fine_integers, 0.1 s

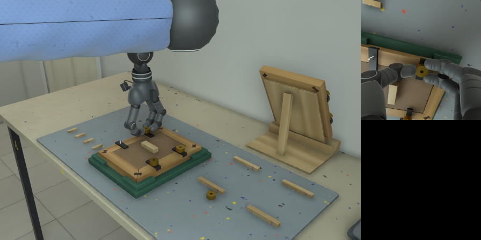R 776 -79 61, 0 0 -100, 98 18 0, 14, tips 0 -20 159, 15 16 160, -15 17 160. Base. Camera 154 -921 614, 61 66 -44, 73 -68 -1
77582,-7872,6085,20125,24052,10,1420,0,-2033,15873,1517,1585,15962,-1517,1689,15968,0,0,0

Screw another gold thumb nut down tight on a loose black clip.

77579,-8015,6165,17035,26349,18,1784,0,-2236,15823,1517,1848,15963,-1517,1956,15974,-2,0,4
